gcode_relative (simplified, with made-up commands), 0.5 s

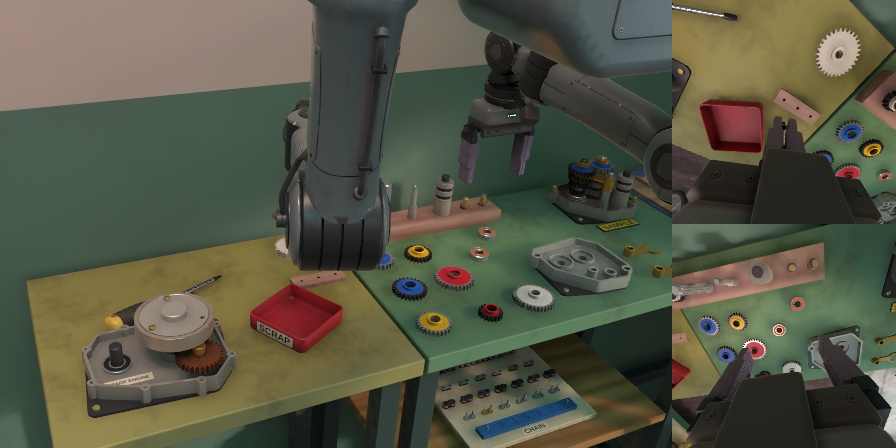R 429 -221 156, 0 0 -100, 0 -100 0, 94. L 415 110 74, 0 0 -100, 40 -92 0, 8. Base. Camera -480 511 682, 78 -38 -50, -41 -91 5

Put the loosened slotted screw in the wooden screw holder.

T2 G91 G1 X10.3 Y-19.4 Z-9.4 A0.4 B0.0 C-20.2 S0.0
